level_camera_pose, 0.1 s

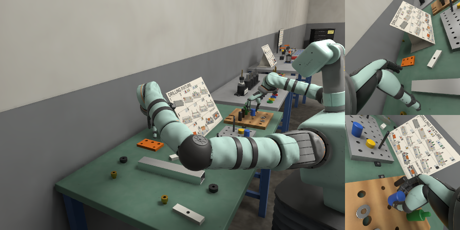R 461 508 1415, 0 100 0, -100 0 2, 21, tips 13 21 104, 21 55 105, 5 55 105. L -92 395 902, 0 100 0, 19 0 -98, 81, tips 13 10 103, 18 -89 104, 3 -90 105. Base. Camera 589, -1 34 94, 100 4 0
R615627604500600500400500502021t500500500i500500500m500500500 L477599476500600500519500402081t500500500i500500500m500500500 B500500500

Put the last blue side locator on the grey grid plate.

R611625594500600500400500509007t501514496i499493498m500493498 L477599475
